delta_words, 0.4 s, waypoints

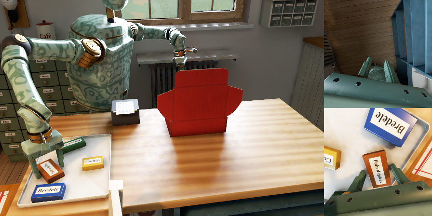R -382 571 689, 0 100 -1, -71 0 -70, 71. L 123 546 1498, 19 98 -4, -24 0 -97, 36. Base. Camera 593, -1 45 89, 100 2 0

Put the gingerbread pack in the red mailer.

R down 2 away 1 tipaway 0 close 7 L right 0 B500500500
